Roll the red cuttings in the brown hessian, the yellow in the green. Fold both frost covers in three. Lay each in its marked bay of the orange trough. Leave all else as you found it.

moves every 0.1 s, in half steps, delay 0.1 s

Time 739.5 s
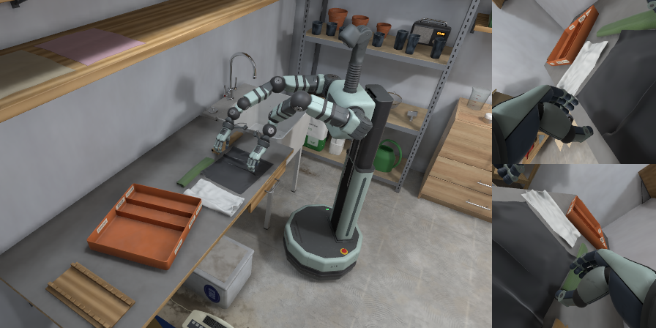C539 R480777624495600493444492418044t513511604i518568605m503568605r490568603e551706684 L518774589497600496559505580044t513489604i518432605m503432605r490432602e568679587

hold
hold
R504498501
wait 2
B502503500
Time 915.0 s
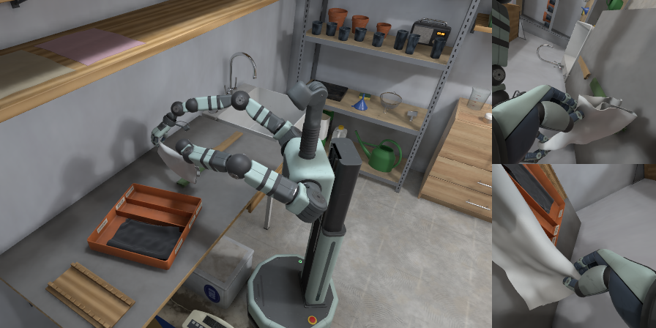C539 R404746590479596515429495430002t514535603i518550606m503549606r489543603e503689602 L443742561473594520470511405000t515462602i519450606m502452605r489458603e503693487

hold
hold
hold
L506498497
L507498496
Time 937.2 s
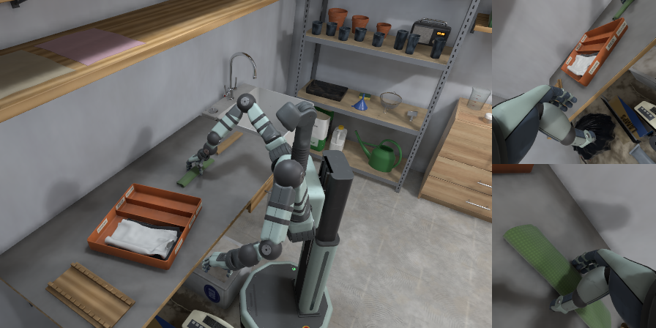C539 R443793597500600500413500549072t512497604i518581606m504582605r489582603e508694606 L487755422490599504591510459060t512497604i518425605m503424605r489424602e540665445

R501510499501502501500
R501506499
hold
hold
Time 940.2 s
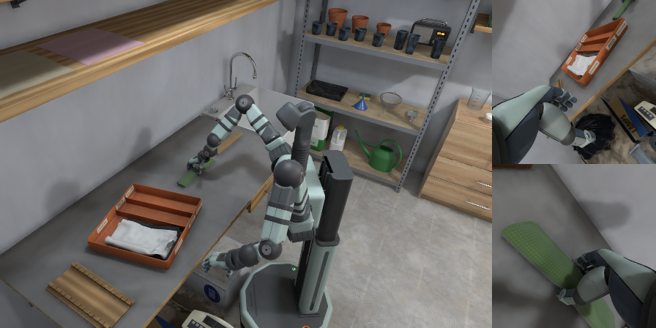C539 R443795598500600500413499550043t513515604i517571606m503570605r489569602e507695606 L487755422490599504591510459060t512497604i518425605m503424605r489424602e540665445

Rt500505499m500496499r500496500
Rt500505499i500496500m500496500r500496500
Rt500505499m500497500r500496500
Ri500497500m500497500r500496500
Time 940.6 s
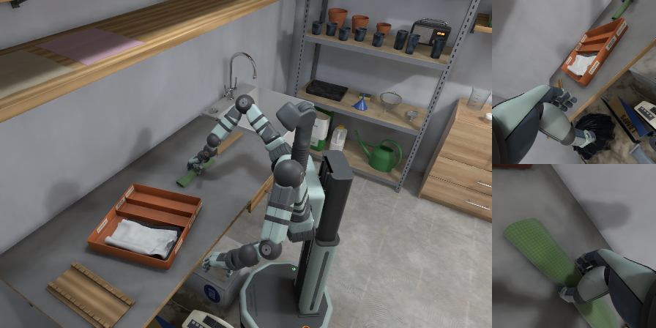C539 R443795598500600500413500550035t513519604i517567605m503566605r489565602e507695606 L487755422491599504591510459060t512497604i518425605m503424605r489424602e540665445

Rt500504500i500497500m500497500r500496500
Rt500504500i500497500m500497500
hold
Rt500504500i500497500m500497500r500497500
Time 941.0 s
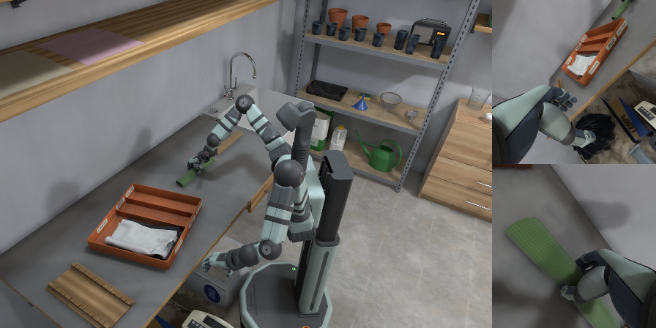C539 R443795598500600500413499550029t513522604i517564605m503563605r489561602e507695606 L487755422490599504591510459060t512497604i518425605m503424605r489424602e540665445

Rt500504499m500497499
Rt500505499i500497499m500497499r500497500
Ri500497500m500497500r500497500
hold
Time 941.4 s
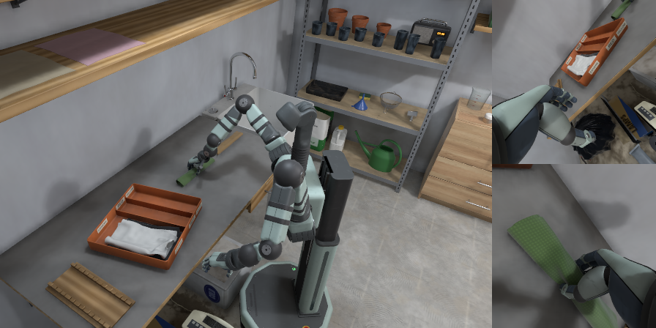C539 R443795598500600500413499550025t513524604i517562605m503561605r489559602e507695606 L487755422490599504591510459060t512497604i518425605m503424605r489424602e540665445

Ri500498500m500498500
Rt500505499i500497499m500498499r500497500
Rm500498499
hold
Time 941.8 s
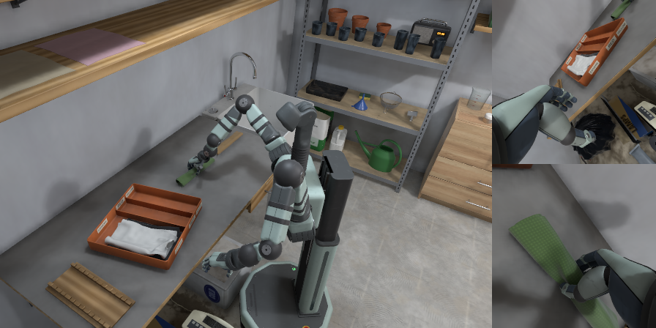C539 R443795598500600500413499550022t513525604i517560605m503559605r489557603e507695606 L487755422491599504591510459060t512497604i518425605m503424605r489424602e540665445

hold
Rm500499500
hold
Ri500498500
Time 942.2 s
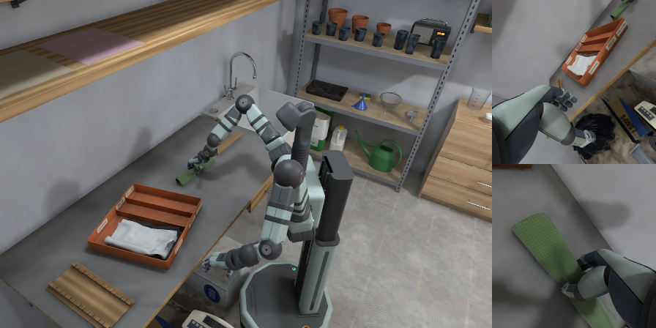C539 R443795598500600500413500550021t514526604i517560605m503558605r489556603e507695606 L487755422490599504591510459060t512497604i518425605m503424605r489424602e540665445

Rm500499500
hold
hold
hold
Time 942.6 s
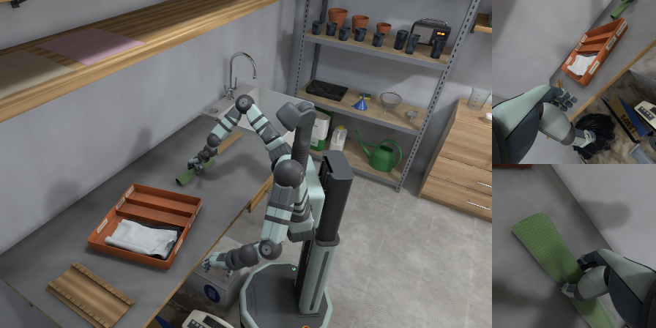C539 R443795598500600500413499550021t513526604i517560605m503558605r489556603e507695606 L487755422490599504591510459060t512497604i518425605m503424605r489424602e540665445

Rm500499500
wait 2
Rr500498499
Rt500504499
hold
Rm500499500
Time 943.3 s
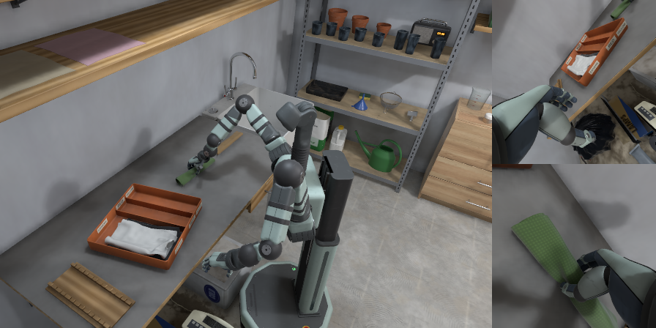C539 R443795598500600500413499550020t514526604i517560605m503557605r489556602e507695606 L487755422491599504591510459060t512497604i518425605m503424605r489424602e540665445

hold
hold
hold
hold
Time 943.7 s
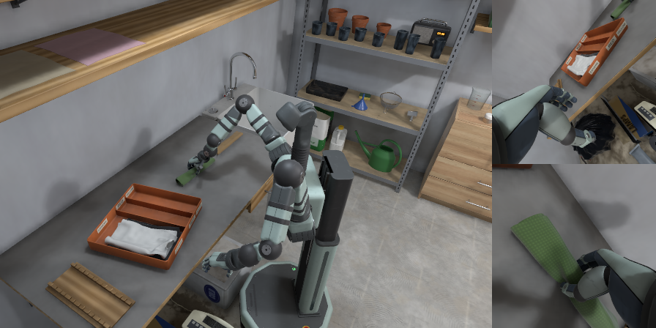C539 R443795598500600500413499550020t514526604i517560605m503557605r489556602e507695606 L487755422490599504591510459060t512497604i518425605m503424605r489424602e540665445

hold
hold
R503494500
R503488500
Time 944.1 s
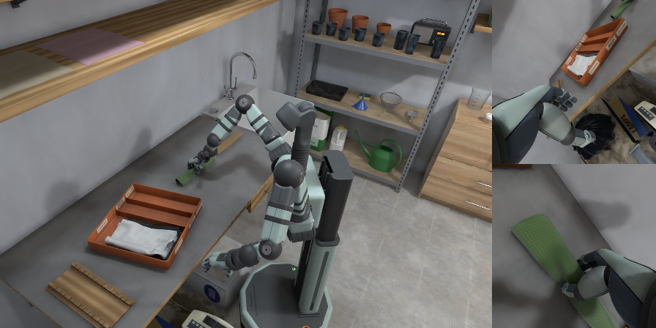C539 R443795598500600500413499550020t514526604i517560605m503557605r489556602e507695606 L487755422491599504591510459060t512497604i518425605m503424605r489424602e540665445

R501482499
R501476499
R501474499499498499500
R503474500
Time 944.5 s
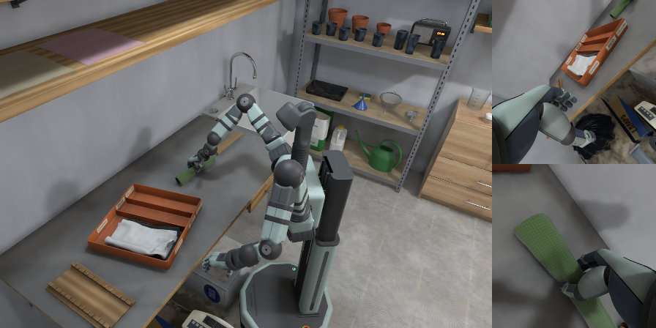C539 R443792598500600500413499550020t514526604i517560605m503557605r489556602e508694606 L487755422491599504591510459060t512497604i518425605m503424605r489424602e540665445

R503474500500500500500
R503476500
R501480499
R501486499
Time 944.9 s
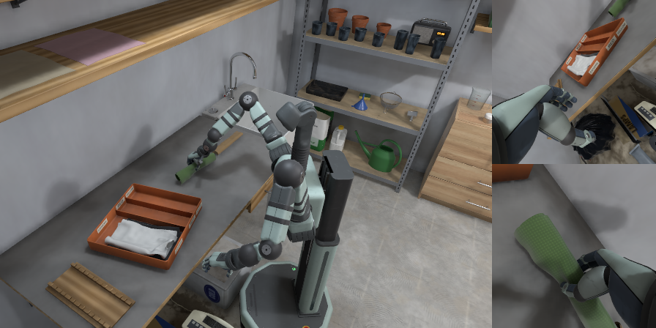C539 R443787598500600500413500550020t514526604i517560605m503557605r489556602e512691606 L487755422490599504591510459060t512497604i518425605m503424605r489424602e540665445

hold
hold
hold
R503496500
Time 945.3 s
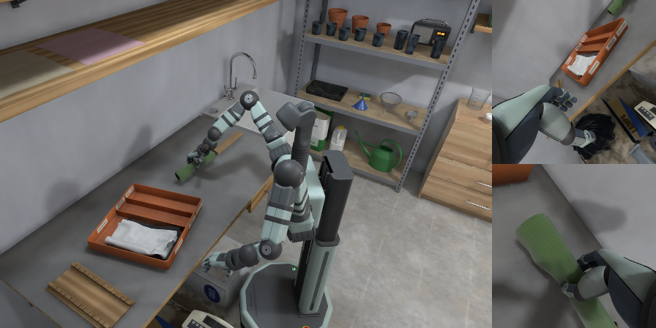C539 R443785598500600500413500550020t514526604i517560605m503557605r489556602e512690606 L487755422491599504591510459060t512497604i518425605m503424605r489424602e540665445

hold
hold
hold
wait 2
R499490493500494500500
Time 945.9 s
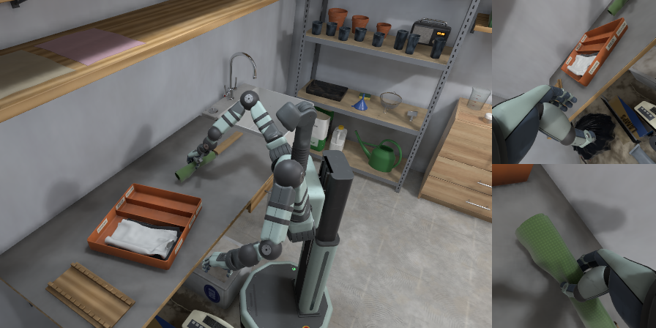C539 R443785598500600500413500550020t514526604i517560605m503557605r489556602e512690606 L487755422491599504591510459060t512497604i518425605m503424605r489424602e540665445

R496478484500488500500
R492466477500484500500
R491460473500480500500
R488458470501476501500
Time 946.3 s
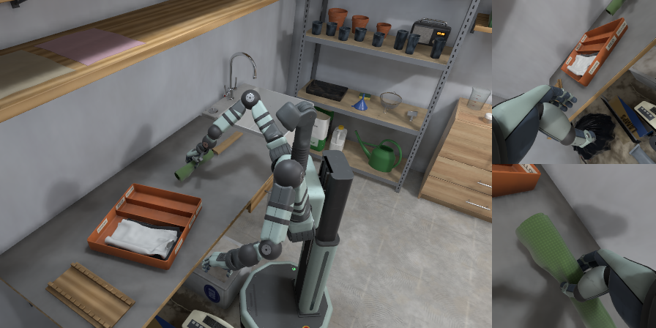C539 R442781595500600500410500543020t514526604i517560605m503557605r489556602e514688605 L487755422491599504591510459060t512497604i518425605m503424605r489424602e540665445

R488460467501474501500e511494503
R488466467500474500500e508498503
R488472470499476501500
R488480470499474501500
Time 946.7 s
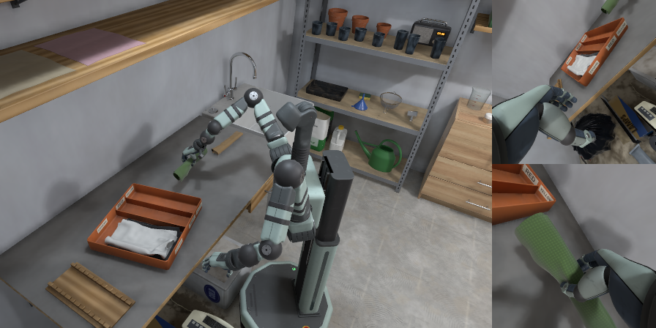C539 R439774588500600500403500525020t514526604i517560605m503557605r489556602e517687605 L487755422491599504591510459060t512497604i518425605m503424605r489424602e540665445

R488488467500474500500
R488494467500474500500
R488494470500474500500
R489494472500474500500
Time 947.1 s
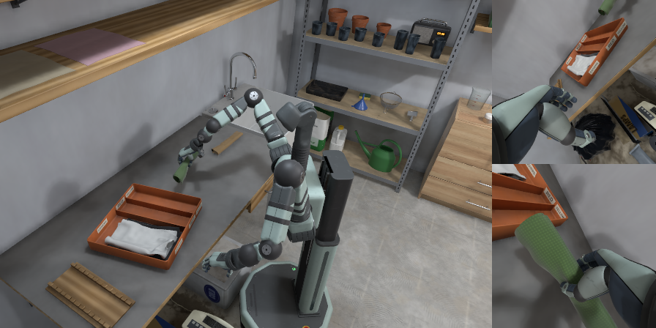C539 R435771581500600500400500506020t514526604i517560605m503557605r489556602e516687605 L487755422490599504591510459060t512497604i518425605m503424605r489424602e540665445

R489494472500474500500i500498500
R491494470499474501500
R489494472499476501500
R489496472500476500500t500504499
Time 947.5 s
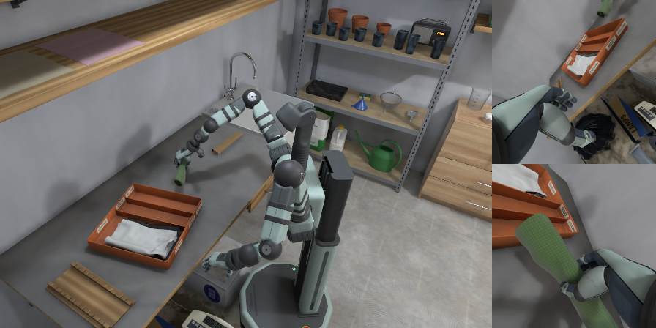C539 R433770575500600500401500487020t514526604i517560605m503557605r489556602e514688604 L487755422490599504591510459060t512497604i518425605m503424605r489424602e540665445

R489496472501474501500
R489494469501474501500
R489496472500474500500
R489496472499474501500
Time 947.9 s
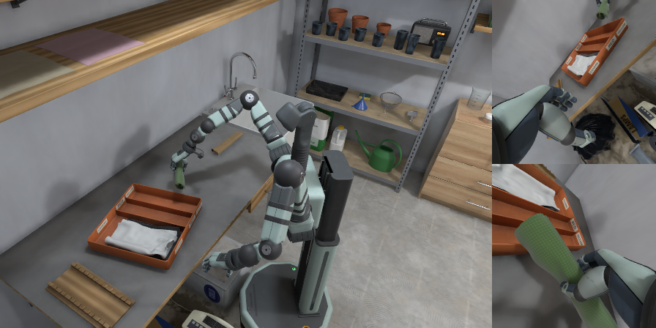C539 R430770569500600500405500468020t514526604i517559605m503557605r489556602e511688603 L487755422490599504591510459060t512497604i518425605m503424605r489424602e540665445

R489496472499474501500
R489496472500474500500
R489496472500474500500
R489496472500474500500
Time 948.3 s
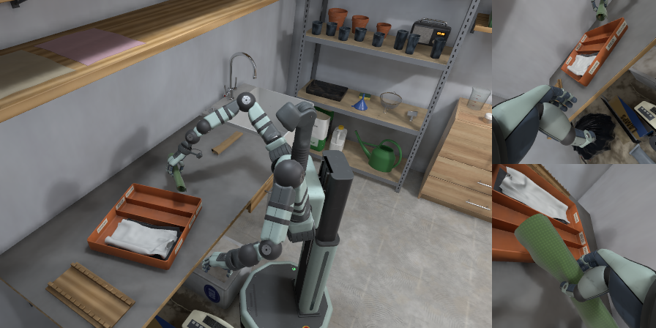C539 R426769562500600500415500448020t514526603i517559605m503557605r489556602e506690600 L487755422490599504591510459060t512497604i518425605m503424605r489424602e541665445

R489498472500476500500
R488498470500476503500
R488498470500474503500
R489498472500474500500
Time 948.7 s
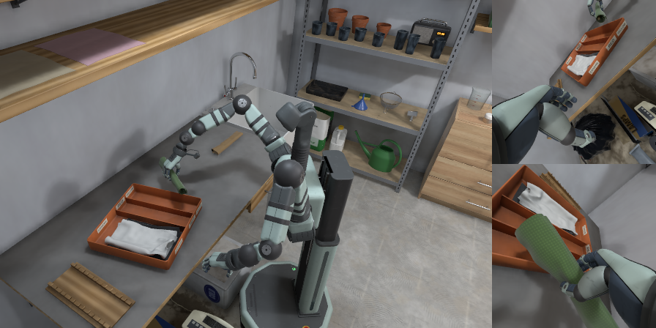C539 R424769556500600500424500434020t514526603i517559605m503557605r489556602e503692597 L487755422490599504591510459060t512497604i518425605m503424605r489424602e541665445

R489500469500474500500
R489502469500474500500
R488502470500474500500t499504499
R488504470500476500500m500499499
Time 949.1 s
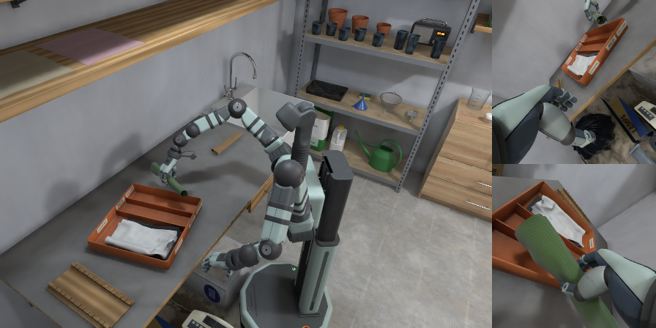C539 R421770549500600500439500421020t514526603i517559605m503557605r489556602e498694592 L487755422490599504591510459060t512497604i518425605m503424605r489424602e541665445

R488506470500476500500
R488506470499474501500i500497500m500499500
R488506470500474503500
R489508472501476501500
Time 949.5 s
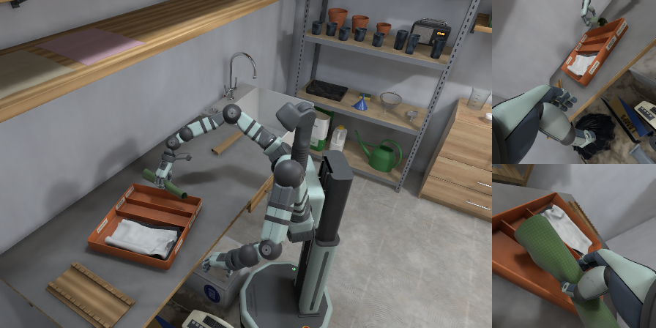C539 R418771542500600500455500411019t514526603i517559605m503557605r489556602e492699587 L487755422490599504591510459060t512497604i518425605m503424605r489424602e541665445

R491508473500478500500t500505499r501498500
R492506477500482500500m500498499
R495504483500486500500
Ri500497499
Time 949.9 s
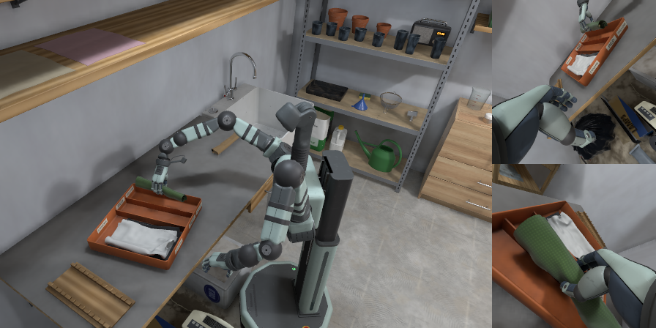C539 R415773536500600500472500404019t514526604i517559605m503556605r490555603e486705580 L487755422491599504591510459060t512497604i518425605m503424605r489424602e541665445

R501498499
hold
Rm500499500
hold
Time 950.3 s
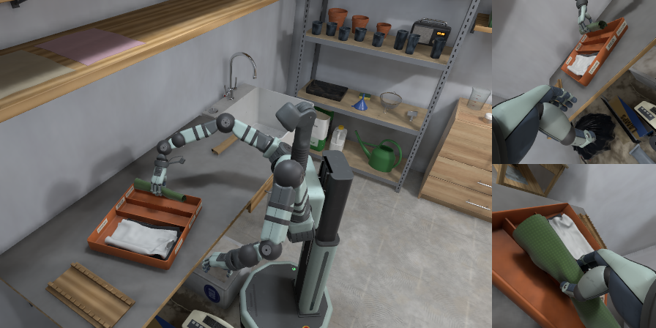C539 R414773535500600500474500403018t514526604i517558605m503556605r490555603e486705580 L487755422490599504591510459060t512497604i518425605m503424605r489424602e541665445

hold
hold
hold
hold
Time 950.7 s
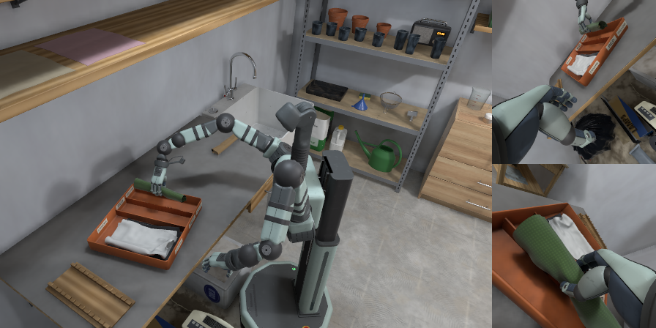C539 R414774535500600500474500404018t514526604i517558605m503556605r490555603e486705580 L487755422490599504591510459060t512497604i518425605m503424605r489424602e541665445

R503498500
hold
hold
hold
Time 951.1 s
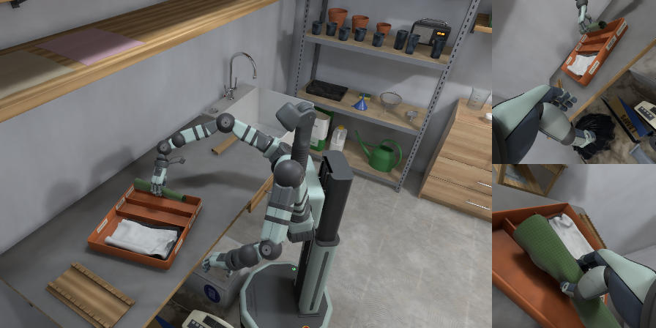C539 R414774535500600500474500404018t514526604i517558605m503556605r490555603e486705580 L487755422490599504591510459060t512497604i518425605m503424605r489424602e541665445

R503500500
R503504503
R503506503500498500500
R503508503
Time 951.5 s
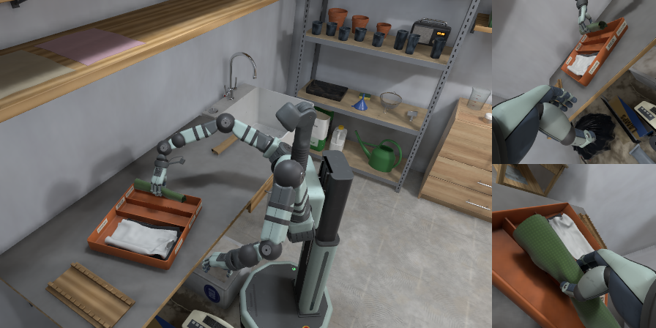C539 R414774535500600500474500403018t514526604i517558605m503556605r490555603e486706580 L487755422490599504591510459060t512497604i518425605m503424605r489424602e541665445

R503510503
R503510503
R503508503
R503508503
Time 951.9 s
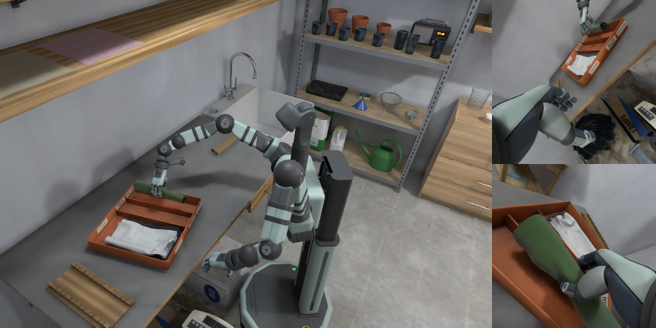C539 R414777536500600500475500403018t514526604i517558605m503556605r490555603e485707580 L487755422491599504591510459060t512497604i518425605m503424605r489424602e541665445

R503510503
R503510503
R503510503
R501510501
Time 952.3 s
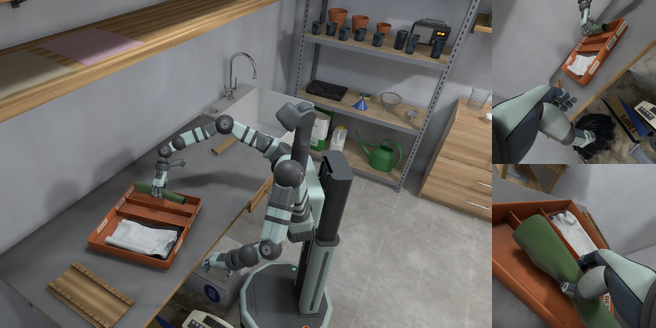C539 R414779536500600500475500403018t514526604i517558605m503556605r490555603e485708580 L487755422490599504591510459060t512497604i518425605m503424605r489424602e541665445

R501510501
R504508501
R504508501
R503508503
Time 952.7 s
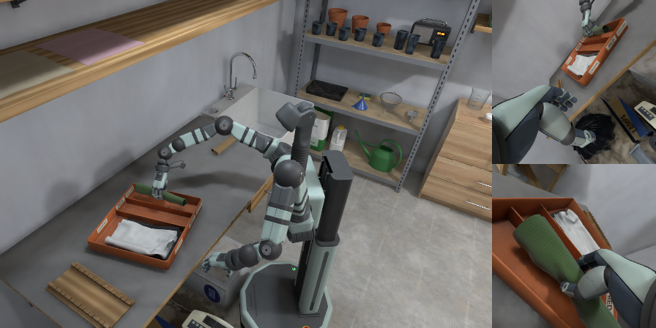C539 R414781537500600500475500403018t514526604i517558605m503556605r490555603e484709580 L487755422491599504591510459060t512497604i518425605m503424605r489424602e541665445

R501510501
R501510501
R501510501
R503510503
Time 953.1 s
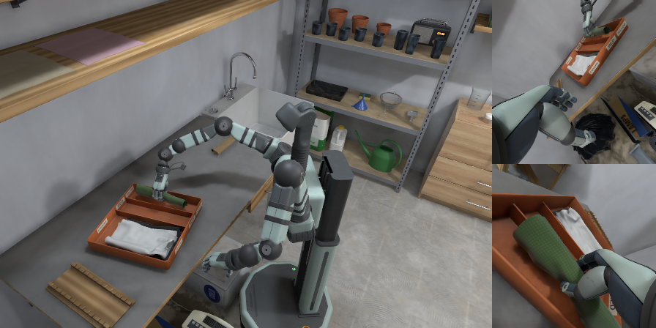C539 R414784537500600500475500403018t514526604i517558605m503556605r490555603e484711580 L487755422490599504591510459060t512497604i518425605m503424605r489424602e541665445

R504510501
R503510500
R503510500
R503508500
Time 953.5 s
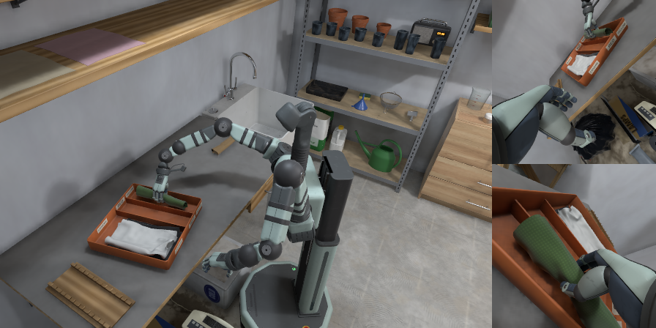C539 R415786537500600500475500403018t514526604i517558605m503556605r490555603e483712580 L487755422490599504591510459060t512497604i518425605m503424605r489424602e541665445

R501508501
R501510501
R504510501
R503508503
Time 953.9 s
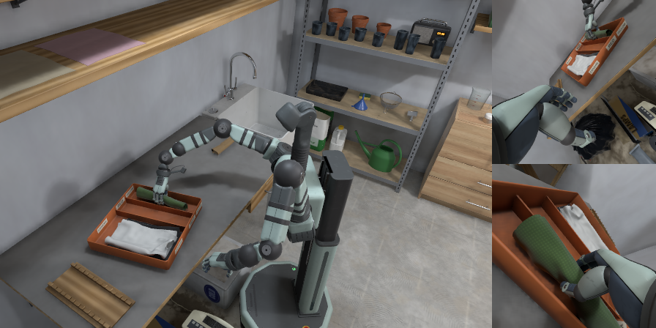C539 R414789537500600500475500403018t514526604i517558605m503556605r490555603e483713580 L487755422490599504591510459060t512497604i518425605m503424605r489424602e541665445

R503508503
R503510503
R503510503
R503498500
